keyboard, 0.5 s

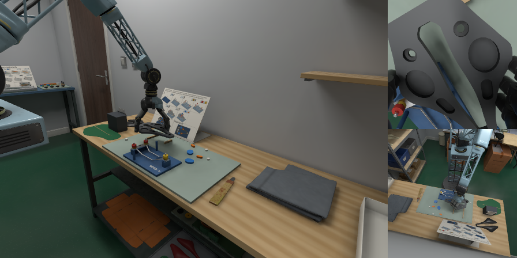R -210 392 1022, 0 100 0, 94 0 34, 136, tips 0 -85 176, 30 81 179, 0 75 178, -30 75 178. Base. Camera 514, 1 36 93, 100 -4 0

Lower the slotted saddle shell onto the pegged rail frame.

> a4 r5 s113 x15
